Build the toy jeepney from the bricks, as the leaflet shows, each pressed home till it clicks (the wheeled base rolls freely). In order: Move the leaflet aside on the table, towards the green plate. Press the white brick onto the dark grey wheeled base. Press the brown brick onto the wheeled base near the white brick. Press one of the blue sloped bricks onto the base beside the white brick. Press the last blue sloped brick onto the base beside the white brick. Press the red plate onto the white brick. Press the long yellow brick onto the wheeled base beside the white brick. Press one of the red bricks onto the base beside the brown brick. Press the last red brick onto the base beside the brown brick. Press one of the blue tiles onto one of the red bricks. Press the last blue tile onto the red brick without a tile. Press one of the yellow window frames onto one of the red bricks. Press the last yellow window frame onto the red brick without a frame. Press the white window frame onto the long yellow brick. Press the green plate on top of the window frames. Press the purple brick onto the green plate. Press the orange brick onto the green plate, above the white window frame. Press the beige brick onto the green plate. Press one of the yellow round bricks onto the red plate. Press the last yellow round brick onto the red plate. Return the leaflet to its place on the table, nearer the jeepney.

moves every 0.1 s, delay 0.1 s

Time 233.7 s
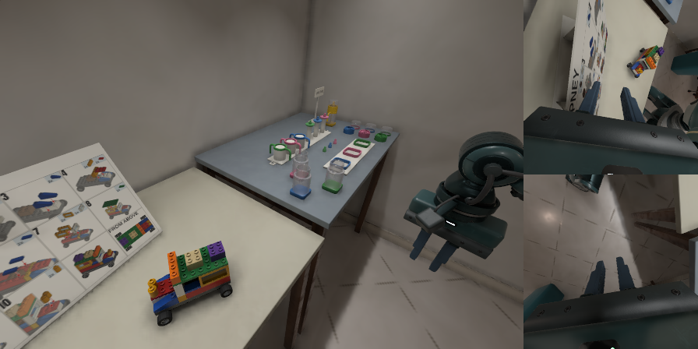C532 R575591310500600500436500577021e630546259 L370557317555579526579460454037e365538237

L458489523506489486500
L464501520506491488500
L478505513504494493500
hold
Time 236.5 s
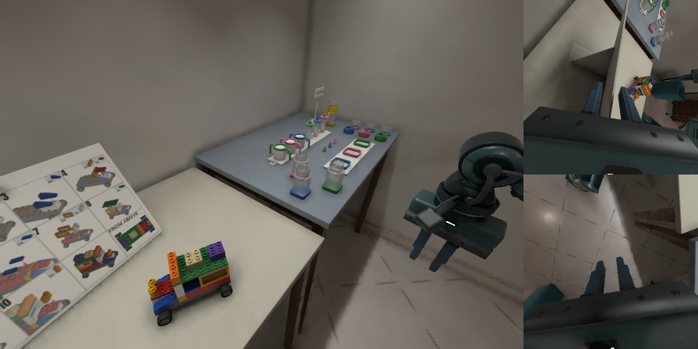C532 R575591309500600500436500577021e630546259 L367565330563566540577450460025e367541243

L500500500500500500496
hold
L500500500500500500496
hold
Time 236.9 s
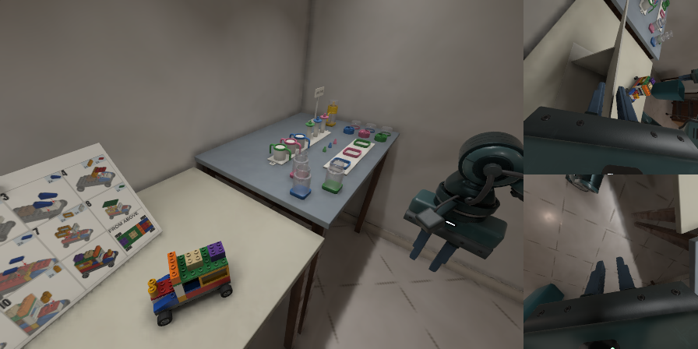C532 R575591309500600500436500577021e630546259 L367565330563566540577450460017e367541243

L500500500500500500496
hold
L500500500500500500496
hold
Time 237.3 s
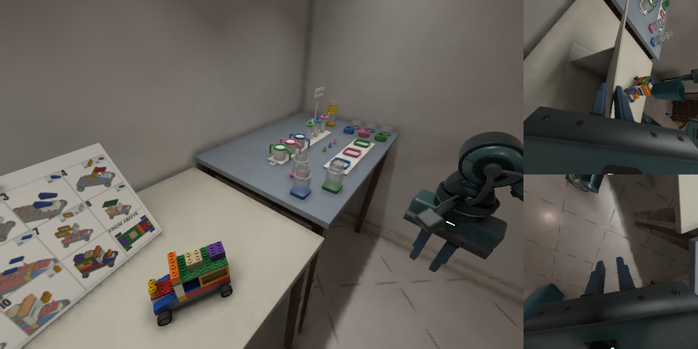C532 R575591310500600500436500577021e630546259 L367565330564566540577450460009e367541243

L500500500500500500497
hold
L499501500500500500497
hold
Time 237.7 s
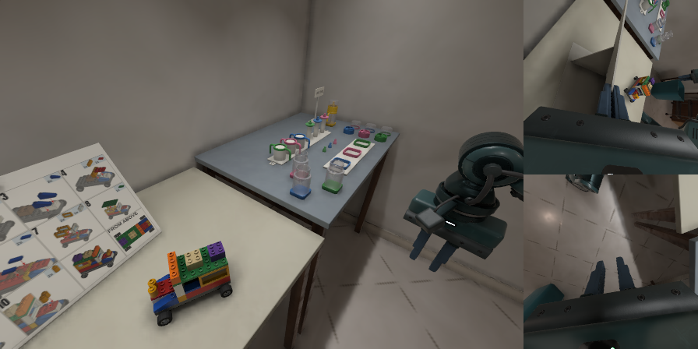C532 R575591310500600500436500577021e630546259 L367565330563566540577450460003e366540243

hold
L500494500500500500505
L501489502
L508487508
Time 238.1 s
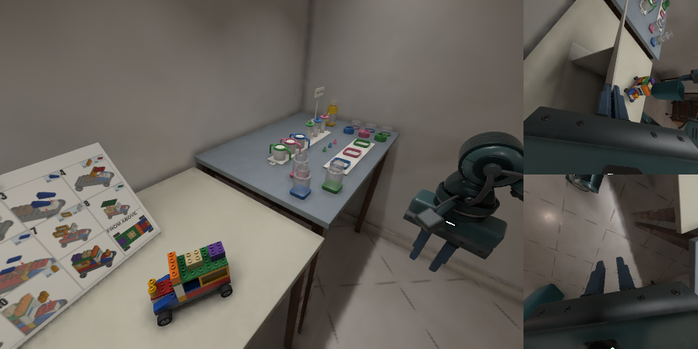C532 R575591309500600500436500577021e630546259 L367563331563567540577450460003e367540244

L515491515
L518493519e504493514
L518494519e505492513
L518495519
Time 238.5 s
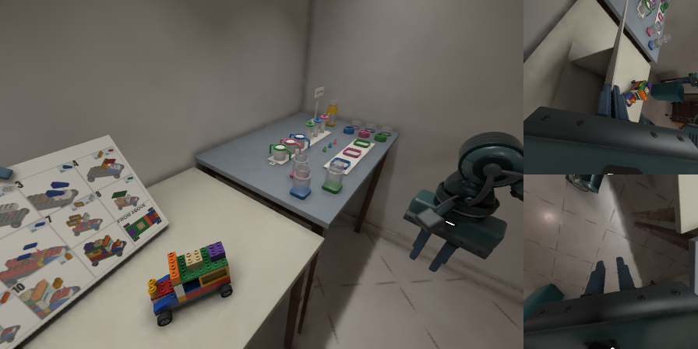C532 R575592309500600500436500577021e630546259 L373560338563567540577450460003e368538249

L519498520
L519499521
L519499520499499499500
L519499520
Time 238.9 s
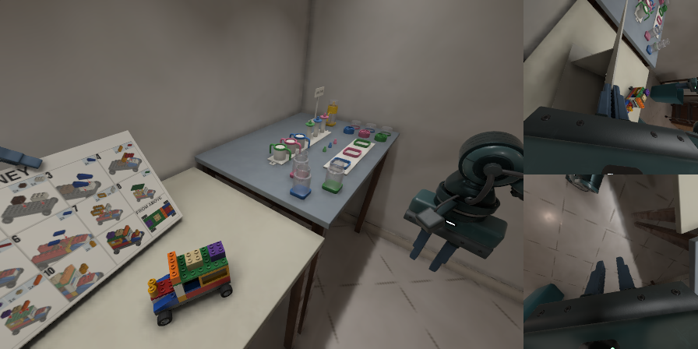C532 R575591309500600500436500577021e630546259 L381560347563566540577450461003e371536255

L519500520
L519500520
L519500520
L517503518
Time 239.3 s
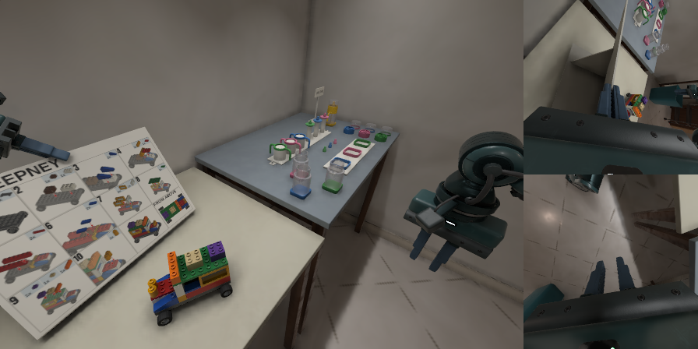C532 R575591309500600500436500577021e630546259 L389560355563567540577450461003e374536262

L515507517
L515509516500500499500
L514508515
L509507509e505500507
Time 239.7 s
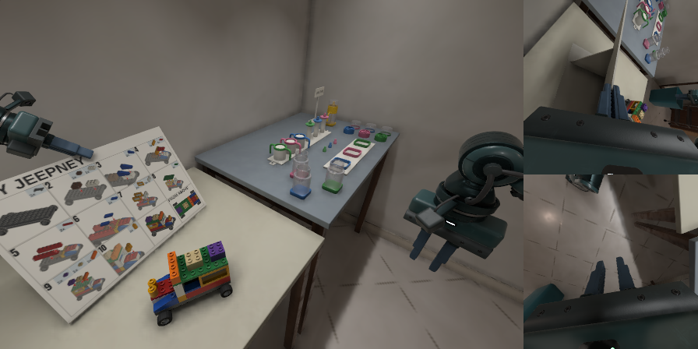C532 R575591309500600500436500577021e630546259 L395563363563566541577450461003e378537268

L503506503e502499502
Le501498499
hold
hold
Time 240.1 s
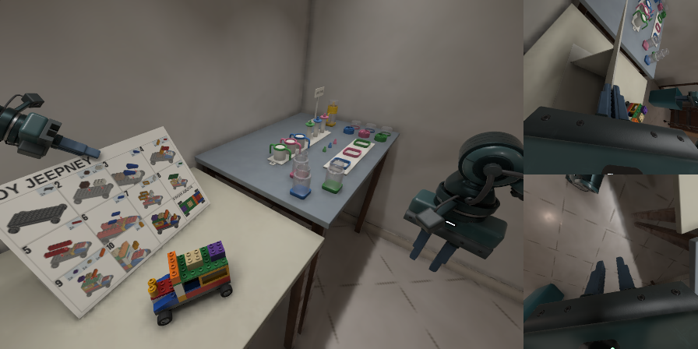C532 R575591310500600500436500577021e630546259 L396563364564566541577450461003e378535269

hold
L500506500499500501523
hold
hold
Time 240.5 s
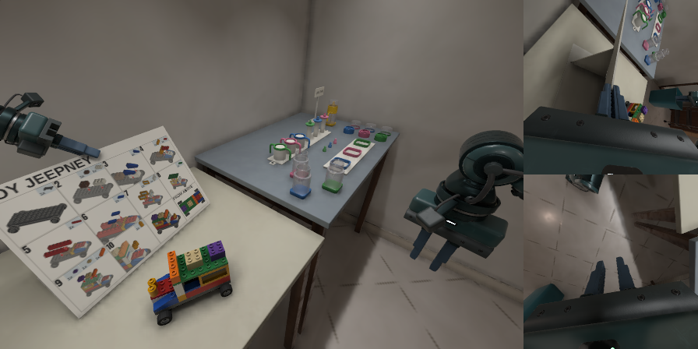C532 R575591310500600500436500577021e630546259 L396563364563566541577450461003e378535269

hold
hold
hold
hold
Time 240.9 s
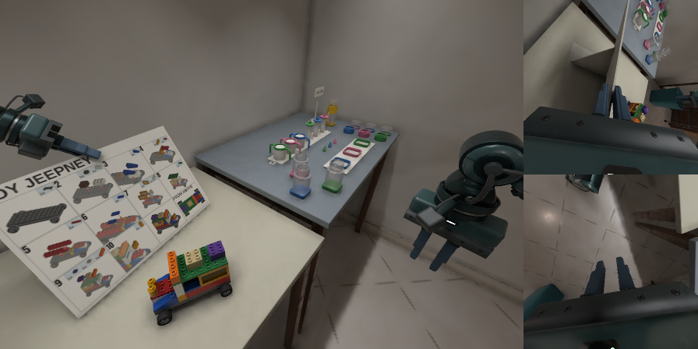C532 R575591309500600500436500577021e630546259 L396565364563566540577450461018e379536269

hold
L498498499
L490490494
L482480488
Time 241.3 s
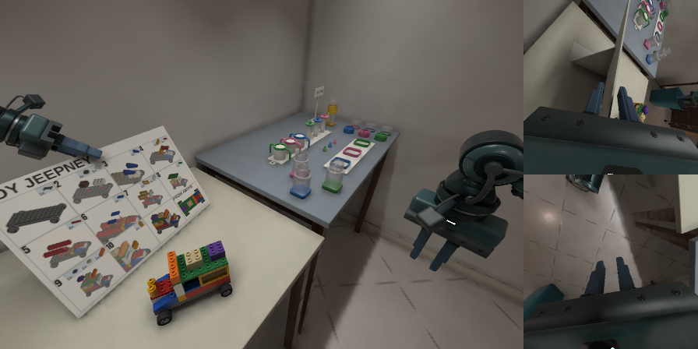C532 R575591309500600500436500577021e630546259 L395563363563566540577450461026e378535268

L477475485
L478477486
L486486492
L495495497
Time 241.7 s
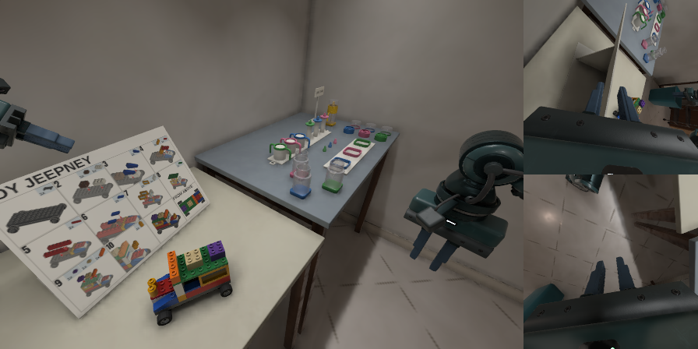C532 R575591310500600500436500577021e630546259 L386554357563566540577450461026e377533266

hold
hold
L501482490500500500524
L502464481
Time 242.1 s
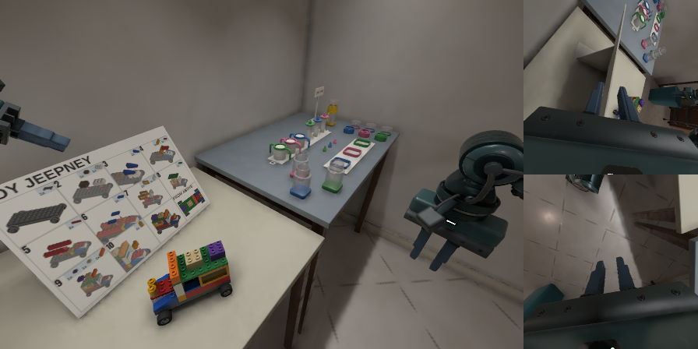C532 R575591309500600500436500577021e630546259 L387552356563566540577450461027e377532265

L502456475
L502457476
L502457477e498484484
L502460478500500500500
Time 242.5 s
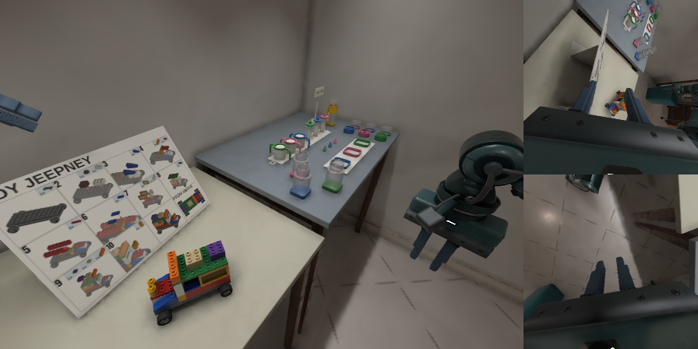C532 R575591309500600500436500577021e630546259 L387533346563566541578450461050e375526258

L502475486
L501492495
hold
hold
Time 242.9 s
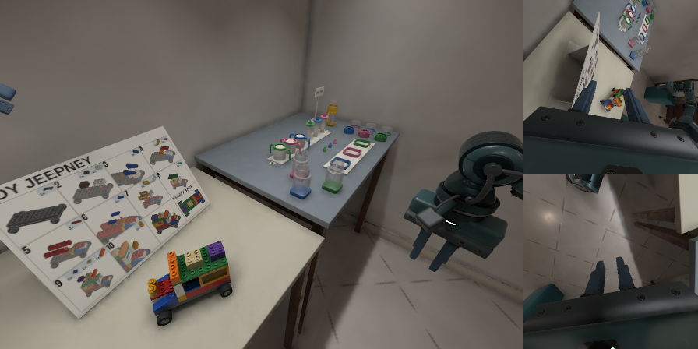C532 R575591309500600500436500577021e630546259 L388527342563566541578450462050e374524256

hold
hold
hold
hold
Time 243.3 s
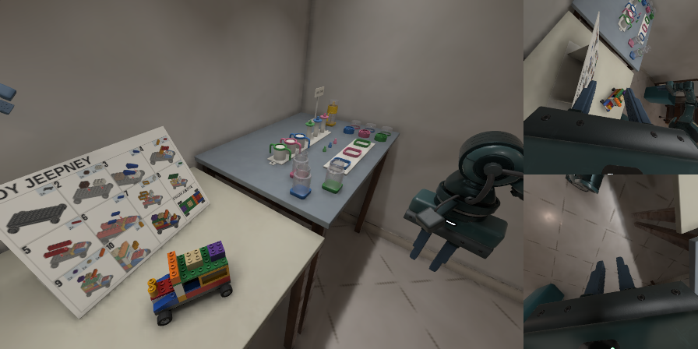C532 R575591309500600500436500577021e630546259 L388527342563566541578450461050e374524256

hold
hold
hold
hold
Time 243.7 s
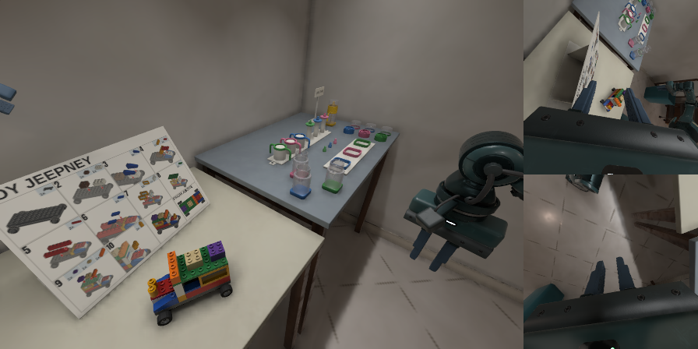C532 R575591309500600500436500577021e630546259 L388527342563566541578450461050e374524256

hold
hold
hold
hold
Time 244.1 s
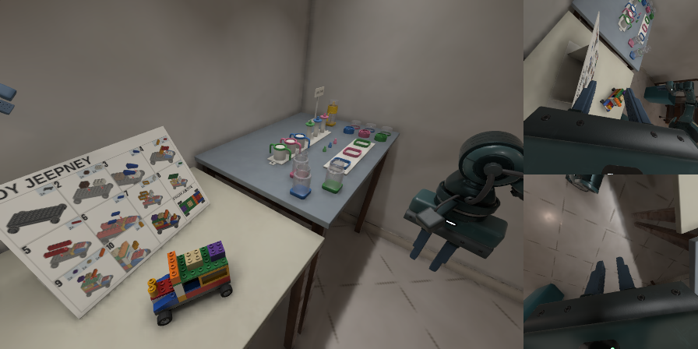C532 R575591309500600500436500577021e630546259 L388527342563566541578450461050e374524256

done
